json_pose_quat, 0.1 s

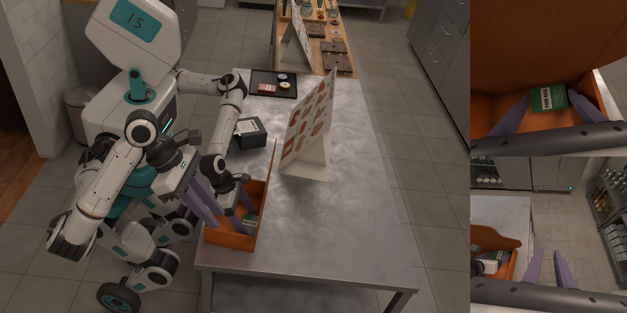R 442 -400 355, 59 0 -81, -1 -100 0, 26. L 480 -139 31, 49 2 -87, 4 -100 0, 94. Base. Camera 595 -920 1023, -16 73 -67, 96 26 5
{"right": {"position": [0.442, -0.400, 0.355], "rotation": [0.001, 0.951, -0.004, 0.308], "gripper": 0.026}, "left": {"position": [0.480, -0.139, 0.031], "rotation": [0.004, -0.968, -0.019, -0.251], "gripper": 0.094}, "base": [0.000, 0.000, 0.000]}

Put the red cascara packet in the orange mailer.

{"right": {"position": [0.441, -0.400, 0.355]}, "left": {"position": [0.480, -0.138, 0.067], "rotation": [0.005, -0.968, -0.020, -0.251]}}
